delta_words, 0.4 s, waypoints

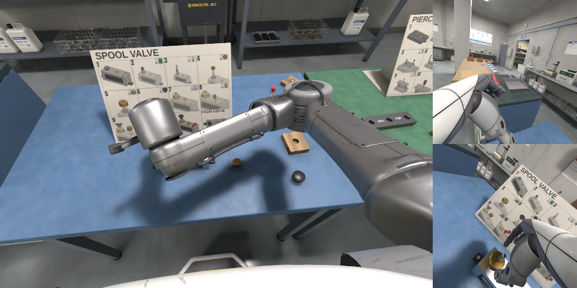R -161 471 335, 1 100 0, -36 0 93, 35, tips 13 15 134, 17 85 135, 7 48 73, -11 45 65. L -545 247 233, -14 66 74, 98 17 3, 104, tips 9 10 133, 25 -112 135, 6 -113 135, -11 -113 131. Base. Head -6 54. Camera 577, 0 81 59, 100 0 0

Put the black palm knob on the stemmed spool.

R right 3 up 32 away 1 tipaway 1 ccw 16 tipright 2 open 9t499494500i500507500m499499507r500498506 L right 1 tipaway 0 B500500500 E501500
